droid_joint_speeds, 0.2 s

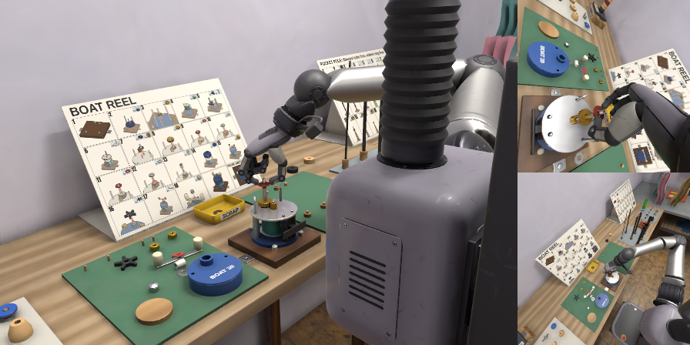R joints 148 71 45 130 -78 -52 13, 409 -129 113, 0 0 -100, 74 67 0, 10, tips 15 23 91, 15 54 92, 6 37 57, -9 35 50. Torso joints 597. Base. Camera -158 409 429, 69 -64 -35, -69 -72 -5

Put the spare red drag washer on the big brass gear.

[-0.03, 0.01, -0.05, 0.03, -0.08, 0.05, 0.02, 0.91, 0.000, 0.000, 0.000, 0.000, 0.000, 0.000, 0.000, 0.000, 0.000, 0.000, 0.000, 0.000, 0.000, 0.000, 0.000, 0.00]
